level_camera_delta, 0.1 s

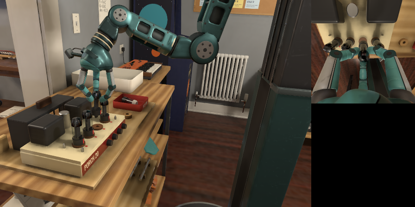R -173 246 649, -8 100 2, 70 4 71, 22, tips 0 -18 151, 17 10 152, -17 10 151. Base. Camera 1223, 2 37 93, 100 -5 0

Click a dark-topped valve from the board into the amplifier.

R500513500498500493485t500524486i468482477m530483479 B500500500
